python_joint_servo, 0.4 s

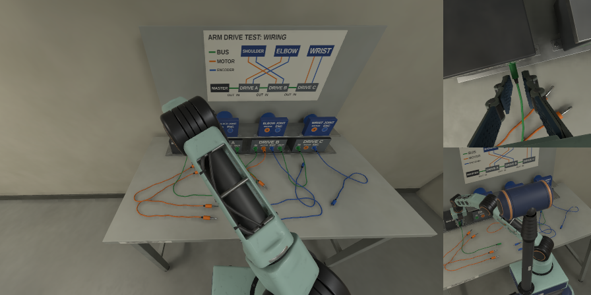R joints -45 53 -19 70 9 45 25, 621 355 72, 28 2 -96, 7 -100 0, 22. Torso joints 320. Base. Camera 4 139 663, 74 3 -67, 4 -100 0
arm.servo_j([-0.785, 0.921, -0.333, 1.219, 0.163, 0.783, 0.439])
arm.gripper.move(0.022)
torso.move(0.320)
base.move(0.000, 0.000, 0.000)

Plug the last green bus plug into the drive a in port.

arm.servo_j([-0.893, 0.666, -0.436, 1.535, 0.131, 0.776, 0.590])
